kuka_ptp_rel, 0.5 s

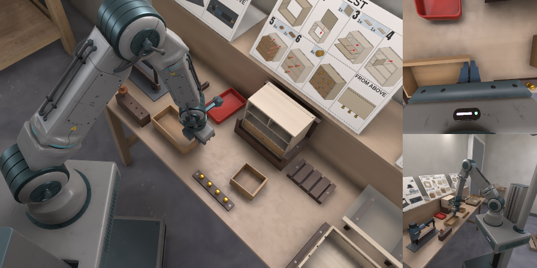R joints 52 41 -2 124 31 6 140, 326 -353 48, 12 -12 -99, -69 -72 0, 3. Torso joints 603. Base. Camera -240 -341 1030, 51 -2 -86, 4 -100 4

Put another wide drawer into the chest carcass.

PTP_REL {A1 0.29, A2 -0.77, A3 0.06, A4 -0.04, A5 -1.20, A6 0.97, A7 -1.49}
GRIP(0.0)
